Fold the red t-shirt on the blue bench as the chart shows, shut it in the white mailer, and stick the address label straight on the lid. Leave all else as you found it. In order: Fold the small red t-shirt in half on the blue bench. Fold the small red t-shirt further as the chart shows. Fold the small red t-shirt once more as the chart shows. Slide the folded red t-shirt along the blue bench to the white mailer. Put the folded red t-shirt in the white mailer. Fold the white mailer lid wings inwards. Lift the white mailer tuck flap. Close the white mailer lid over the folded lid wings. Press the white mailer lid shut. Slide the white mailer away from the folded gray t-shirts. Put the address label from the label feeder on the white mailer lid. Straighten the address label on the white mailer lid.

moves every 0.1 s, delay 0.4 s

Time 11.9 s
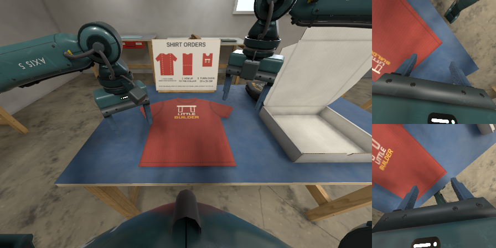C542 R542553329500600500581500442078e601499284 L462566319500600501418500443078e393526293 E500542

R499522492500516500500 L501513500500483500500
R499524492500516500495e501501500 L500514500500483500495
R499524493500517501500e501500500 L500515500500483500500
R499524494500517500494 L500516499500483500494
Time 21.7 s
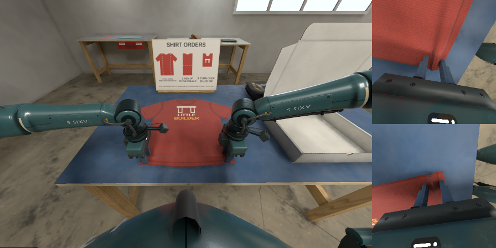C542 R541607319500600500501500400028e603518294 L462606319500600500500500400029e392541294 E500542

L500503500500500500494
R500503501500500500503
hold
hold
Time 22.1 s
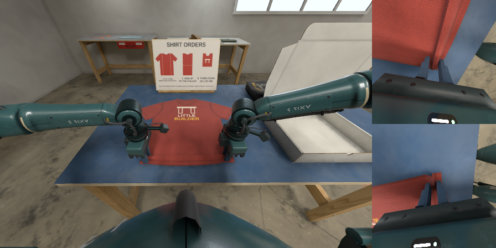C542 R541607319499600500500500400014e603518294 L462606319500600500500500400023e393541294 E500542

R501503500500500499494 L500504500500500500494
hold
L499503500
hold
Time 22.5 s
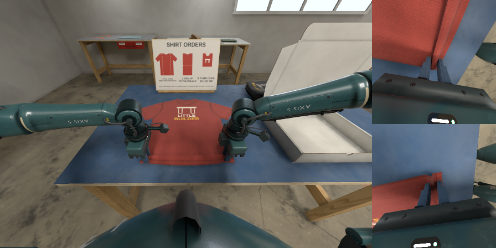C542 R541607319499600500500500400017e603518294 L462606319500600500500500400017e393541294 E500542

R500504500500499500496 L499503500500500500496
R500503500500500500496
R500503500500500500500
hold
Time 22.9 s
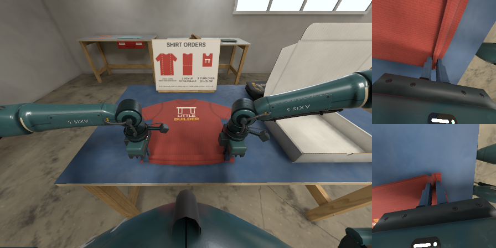C542 R541607319500600500500500400012e603518294 L462606319500600500500500400012e393541294 E500542

hold
hold
hold
L500504500
hold
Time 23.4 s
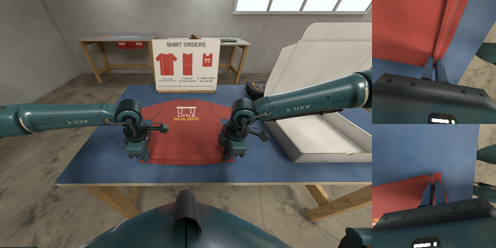C542 R541607319500600500500500400008e603518294 L462606319500600500500500400009e393541294 E500542

L499503500
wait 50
R501497500 L500499500
R501492500 L500494500
R500485499500500500495 L500487499
R500479498 L499482498
R500476498 L499478498
R500475497499500500500 L500476498
R500474496 L500475497
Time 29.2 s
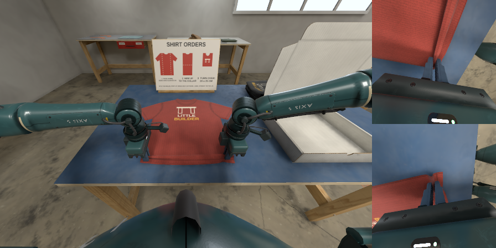C542 R541605318500600500500500400007e603517293 L462605318500600500500500400008e393541294 E500542

R500473496 L500475496499500501500
R500474495e503487490 L500474495
R500474495e502488491 L500474494
R501474493e503489490 L499474494
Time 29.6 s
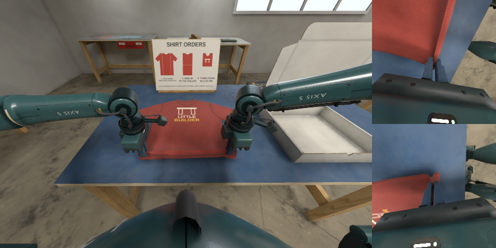C542 R541596318500600500500500400004e605513290 L462596318500600500500500400008e392537293 E500542

R500475493e503489490 L500474493
R500477493 L500475493
R500479493 L500478494
R500483494 L500482495
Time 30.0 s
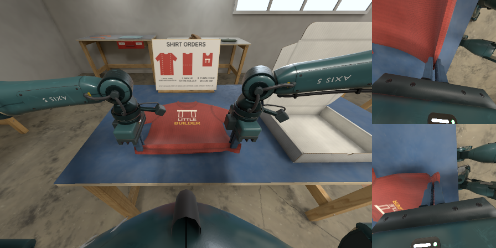C542 R541584316500600500500500400004e607508286 L462585315500600500500500400008e392532292 E500542

R500488496 L500487495
R500493498 L500493497
hold
hold
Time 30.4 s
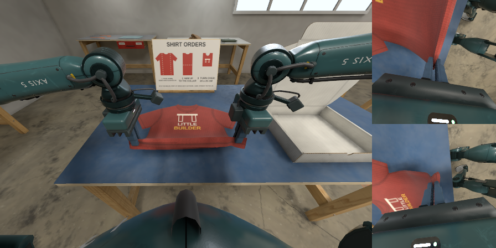C542 R541574313500600500500500400004e608504282 L462574313500600500500500400008e391527291 E500542

hold
hold
hold
hold
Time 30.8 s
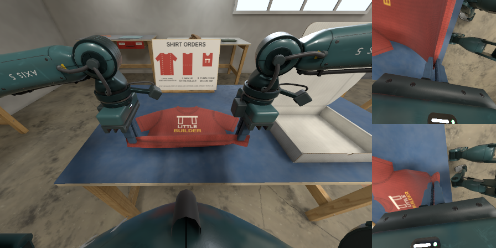C542 R541570311500600499500499400004e608503280 L462570311500600499500499400008e391526291 E500542

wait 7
L500500500500500500497
hold
L500500500500500500497
hold
hold
L500500500500500500497
hold
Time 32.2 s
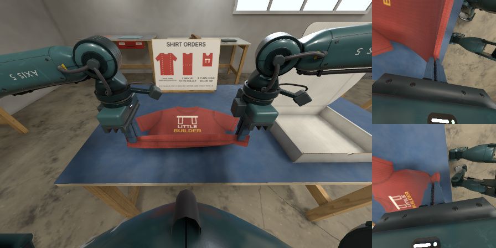C542 R541570312500600499500499400004e608503280 L462571311500600499500499400004e391526291 E500542

hold
R500495498 L500495499
R500490496501500500500 L500489497501500500500e499491497
R500484494 L500483494
R500480492501500500500 L500479492501500500500
R500477491501500500500 L500477492501500500500
R501475491501500500500 L500474492502500500500
R500473491501500500500e501489488 L500473491
R500473491502500500500 L500473491501500500500
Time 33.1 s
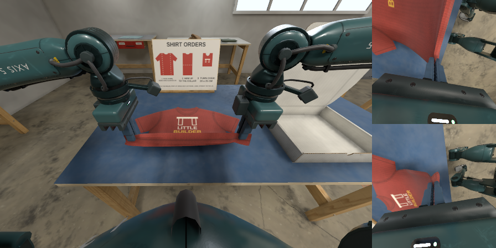C542 R541566310500600500500500400004e609502279 L462567310500600500500500400004e391523290 E500542

R500473491 L500473491501500500500
R500474491501500500500 L500473491502500500500
R500474491501500500500 L500473491e502484494
R500473491502500500500 L500473491501500501500e502480491
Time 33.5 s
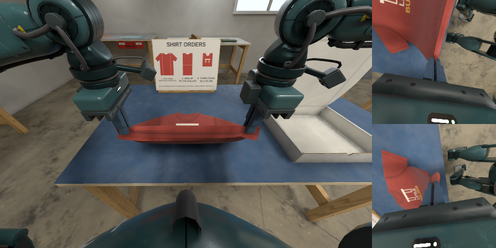C542 R541556306500600502500502400004e610499274 L462556306500600503500503400004e391518288 E500542

R500473491 L500473492502500500500e502478488
R500473491501500499500 L500473492502500500500e502480489
R500473491502500499500 L500473492502499500500e502480488
R500474491503500500500 L500474492503500500500e503479486
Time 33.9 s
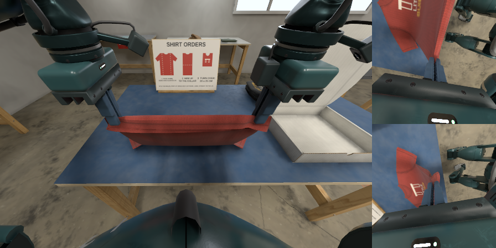C542 R541544302500600505500505400004e610495270 L462544302500600505500505400004e392512286 E500542

R501473491503501500500 L500473491503500500500e503479483
R500473491503501500500 L500473491503500500500e504479483
R500473492503500500500 L500473492503500500500e505482486
R500473492503500500500 L500473493503500501500e505483486
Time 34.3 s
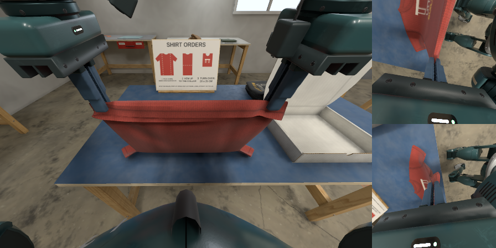C542 R541532299500600508501508400004e609491266 L462532299500600508500508400004e393503281 E500542

R500473492503500500500 L500473493503500501500e505483484
R500473492503500500500 L500472493503500500500e505485486
R500473493503500500500 L500472493503500500500e506488490
R500472494503500500500 L501473494503500500500e507489493
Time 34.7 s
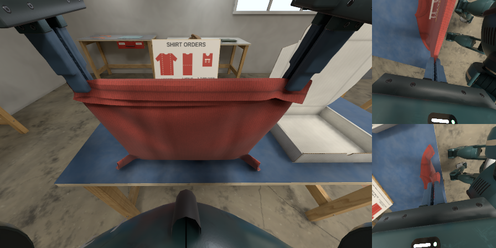C542 R541521295500599512500512401004e608488262 L462521295500599513500513401004e395495275 E500542

R500472495503500500500 L500473495504500500500e508489492
R500473495504500500500 L500473495504500500500e508486487
R500475496 L500474496504500500500e507484481
R500477496503500499500 L500477496503499500500e507484479
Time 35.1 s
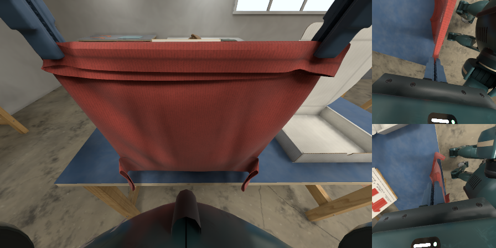C542 R541509292500599517500517401004e606484258 L462508292500599517500517401004e397488269 E500542

R500482498503500499500 L500482497502499500500e507488482
R500486498502500500500 L500486499502500500500e506491486
R500492499 L500492500e503495492
hold
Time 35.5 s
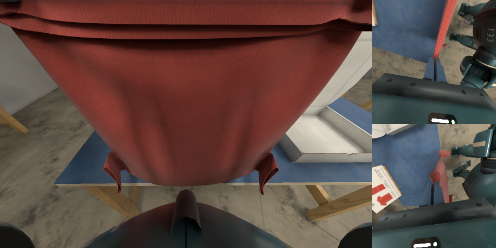C542 R541497289499598521500521402004e602481256 L462497290500598522500522402004e400482263 E500542

hold
hold
hold
hold
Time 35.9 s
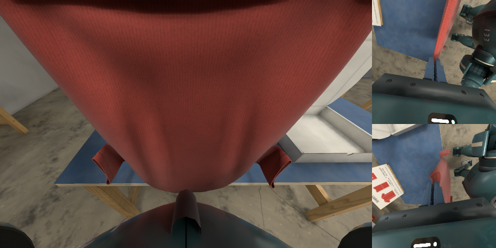C542 R541491288500597524500524403004e600479254 L462491289500597524500524403004e403478257 E500542

hold
hold
hold
hold
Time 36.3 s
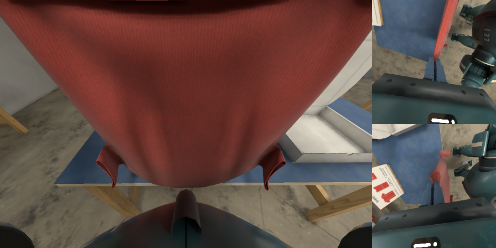C542 R541491289500597524500524403004e600479254 L462491289500597524500524403004e403478257 E500542

hold
hold
hold
hold
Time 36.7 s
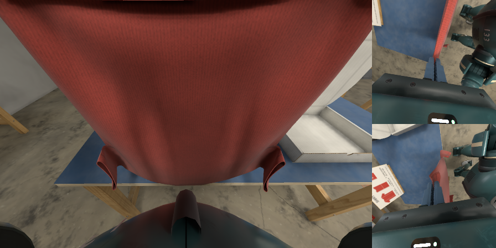C542 R541491289500597524500524403004e600479254 L462491289500597524500524403004e403478257 E500542

hold
hold
hold
hold
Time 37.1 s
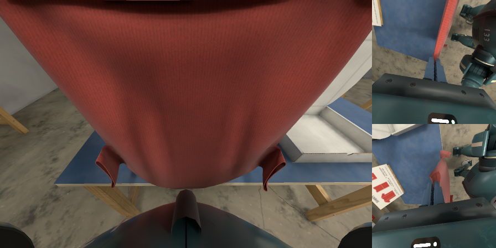C542 R541491289500597524500524403004e600479254 L462491289500597524500524403004e403478257 E500542

hold
hold
hold
hold
hold
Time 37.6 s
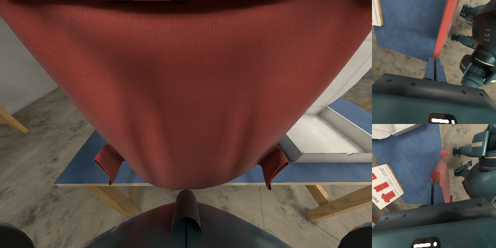C542 R541491289500597524500524403004e600479254 L462491289500597524500524403004e403478257 E500542

hold
hold
hold
hold
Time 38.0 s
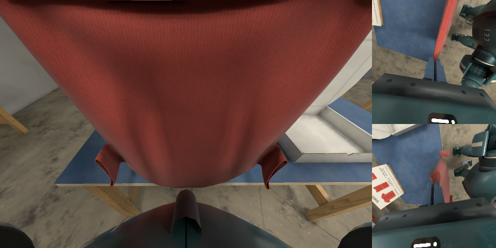C542 R541491289500597524500524403004e600479254 L462491289500597524500524403004e403478257 E500542

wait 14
R500498499502500500500 L500498499501500500500
R500496498503500500500 L500496498503500500500
R500495497505500500500 L500494496504500500500
R501494497505500500500 L500494495505500500500
R501492496506500500500 L500492495506500500500
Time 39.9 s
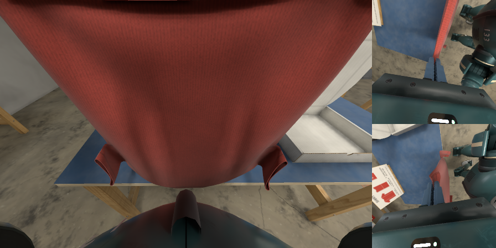C542 R541491289500597524500524403004e600479254 L462491289500597524500524403004e403478257 E500542

R500491495507500500500 L500492495507500501500
R500492495507500500500 L500492496506500501500
R500493496506500500500 L500493496505500500500
R500494497504500500500 L500494497504500500500
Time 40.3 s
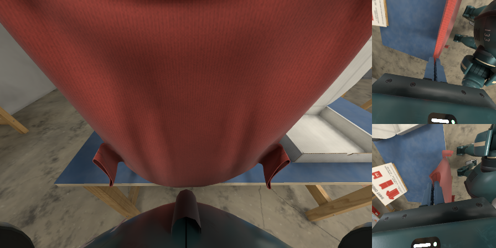C542 R541488287500595530500530405004e600478253 L462488287500595530500530405004e402478256 E500542

R500496498503500500500 L500495498504500500500
R500497499
hold
L500500500
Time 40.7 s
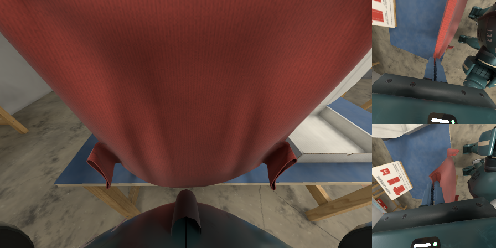C542 R541485285500592539500539408004e601478250 L462485285500592538500538408004e402477253 E500542

hold
hold
hold
hold
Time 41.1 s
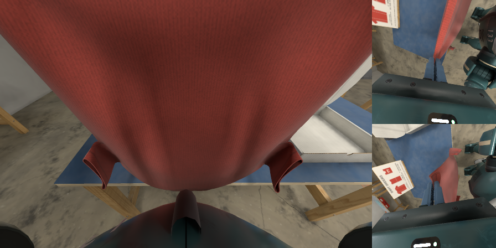C542 R541484285500591541500541409004e601477249 L462484285500591541500541409004e402477252 E500542

hold
hold
hold
hold
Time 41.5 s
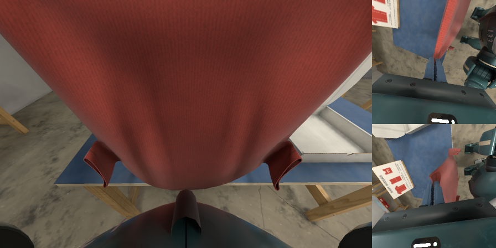C542 R541484285500591541500541409004e601477249 L462484285500591541500541409004e402477252 E500542

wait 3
R500505500499500500500e501500498 L500505500499500500500
R500510500497500500500e502501499 L500509500497500500500
R500514500495500500500 L499514500495500500500
R500516501494500500500 L500517500494500500500
R500520500493500500500 L500520500493500500500
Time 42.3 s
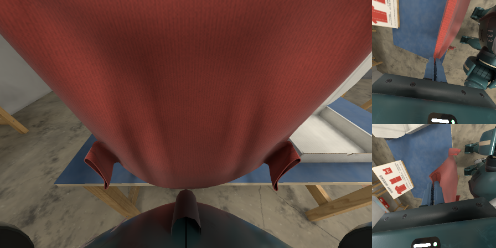C542 R541484285500591541500541409004e601477249 L462484285500591541500541409004e402477252 E500542

R500522499492501500500 L500521499492500499500e494506504
R500522499492501500500 L499522499492500499500e493506503
R500522499493500499500 L500522498493500500500
R500523498493500500500 L500523498493500500500
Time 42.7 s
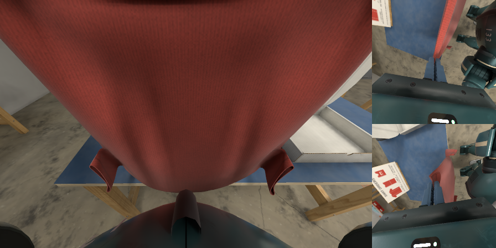C542 R541491285500594534500534406004e602479250 L462491285500594534500534406004e401478254 E500542

R500522498493500500500 L500522498493500500500
R500520499494500500500e504505503 L500520499494500500500
R500518499495500500500 L499518499495500500500
R500514498496500500500 L499514498496500500500
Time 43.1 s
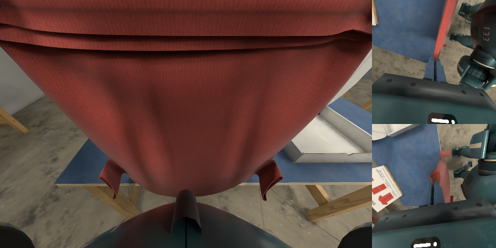C542 R541501285501597523500523403004e604481253 L462500284500597523500523403004e398481256 E500542

R500510499497500500500 L500510499496500500500
R500506500498500500500 L500506499
L500502500
hold
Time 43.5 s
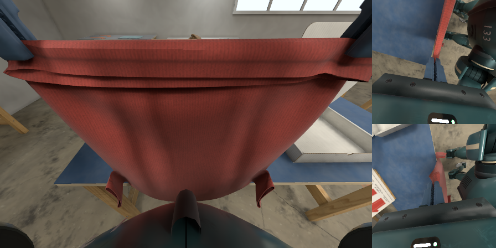C542 R541509284500599515500515401004e606483255 L462509284500599515500515401004e396484259 E500542

hold
hold
hold
hold
hold
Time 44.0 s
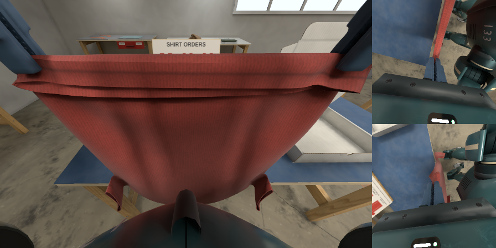C542 R541511284500599512500512401004e607484256 L462511284500599512500512401004e395485260 E500542

B504500500
B517499501
R500500501 B532498502
B541497503
B540498503
B529498502
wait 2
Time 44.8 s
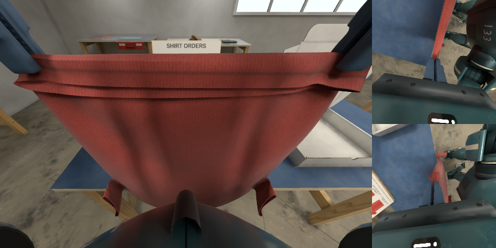C542 R541511284500599513500513401004e607484256 L462511284500599512500512401004e395485260 E500542

hold
hold
hold
hold
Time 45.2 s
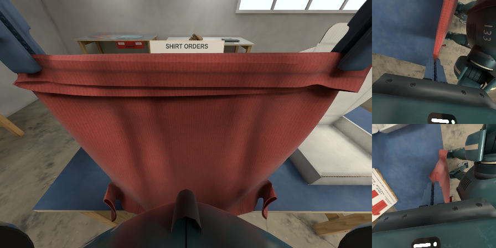C542 R541511284501599512500512401004e607484255 L462511284500599511500511401004e395485259 E500542

hold
hold
hold
hold
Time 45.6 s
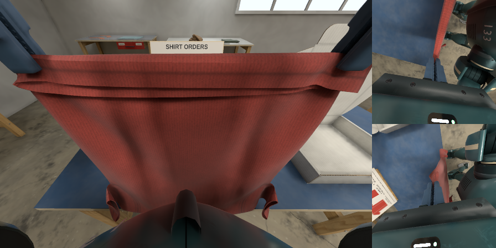C542 R541511284500599512500512401004e607484256 L462511284500599512500512401004e395485260 E500542

hold
hold
hold
hold
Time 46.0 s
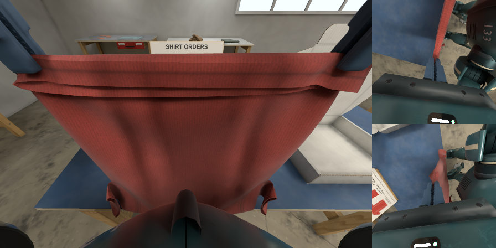C542 R541511284500599512500512401004e607484256 L462511284500599512500512401004e395485260 E500542

hold
hold
hold
R500502503 L500502504
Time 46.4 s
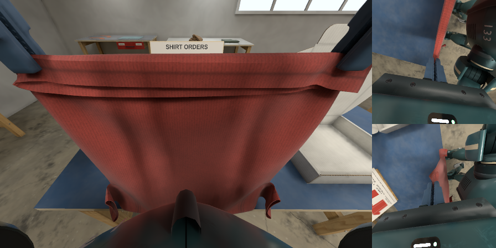C542 R541511284500599513500513401004e607484256 L462511284500599512500512401004e395485260 E500542

R500504507499500500500 L500504508499500500500
R499506512498500500500 L499506512
R499508514498500500500 L499508514499500500500
R499509516498500500500 L499510516498500500500
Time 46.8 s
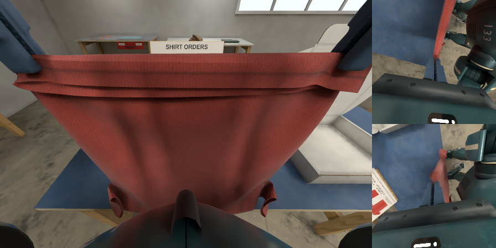C542 R541511284500599513500513401004e607484256 L462511284500599512500512401004e395485260 E500542

R500510517 L499511518498500500500
R499511518498500500500 L499511518498501500500
R499512517498500500500 L499511517498501500500
R499512516498501500500 L500512517498500500500
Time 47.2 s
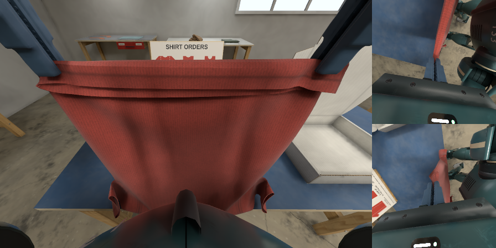C542 R541514289500599510500510401004e607485259 L462514289500599510500510401004e395486263 E500542

R500512516498501500500e498502507 L500513517498500500500e502503507
R500513516498500500500 L500513517
R500513516 L500513516499500500500
R500513516499500500500 L500513516
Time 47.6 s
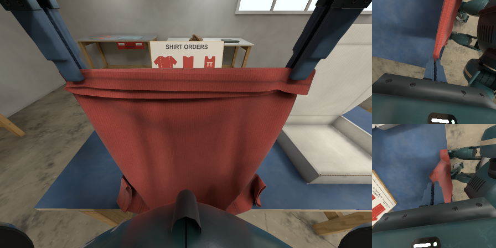C542 R540519296500600507500507400004e606487264 L461519297500600507499507400004e396488267 E500542

R500513516 L500514516499500500500
R500514516499500500500 L500514515
R500515515 L500515515499500500500
R500515515499500500500 L500515515
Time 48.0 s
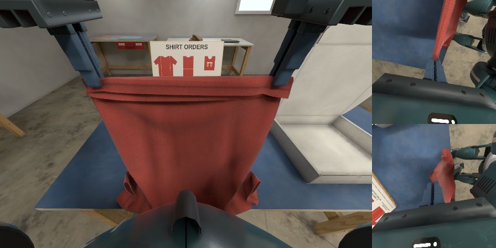C542 R540524303501600505499505400004e605488267 L461525304500600504499504400004e397490271 E500542

R500515515 L500515515499500500500
R500515514499500500500e498504507 L500516515
R500516514e498504507 L500516514499500500500
R500517514499500500500e498505508 L500516513
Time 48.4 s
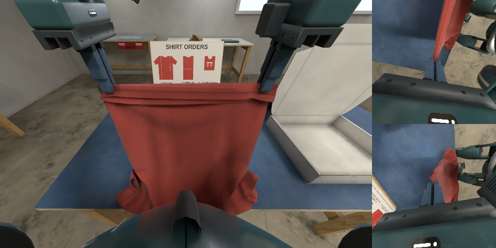C542 R540531310500600503499503400004e604491272 L461531311500600503499503400004e397493275 E500542

R500517514 L500517513499500500500
R500515513 L500516513
R500514511499500501500 L500514511499500500500e503503506
R500511509 L500511508
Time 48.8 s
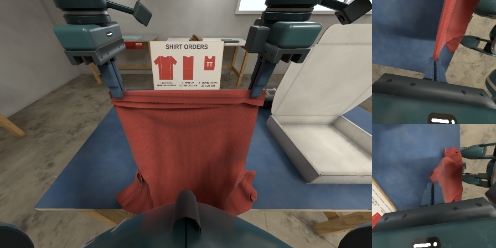C542 R540538316501600502499502400004e603493275 L461538317500600502499502400004e398495279 E500542

R500509506 L500509506
R500505503
L500501501
hold
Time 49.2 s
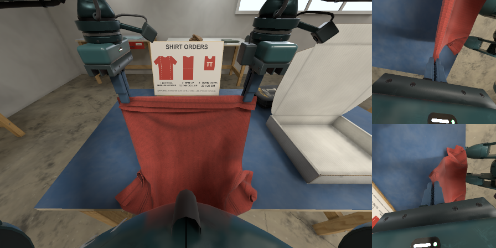C542 R540544321500600500499500400004e603496279 L461544322500600500499500400004e399498282 E500542

hold
hold
hold
hold
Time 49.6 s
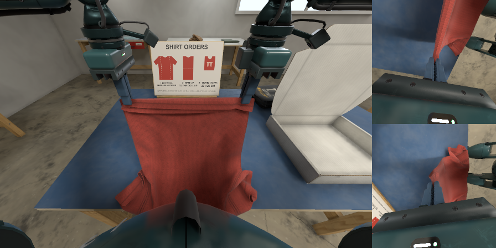C542 R540546323500600500499500400004e603497280 L462546323500600500499500400004e399498283 E500542

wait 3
R500503503 L500503503
R500506506 L500506506
R500509510 L500509510
R500511512 L500511512
R500514514 L500514514
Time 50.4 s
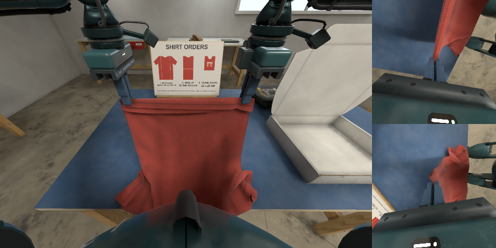C542 R540546323500600500499500400004e603497280 L462546323500600500499500400004e399498283 E500542

R500515515 L500515515
R500515516 L500515515
R500515516 L500515515
R500515515500500499500 L500516516
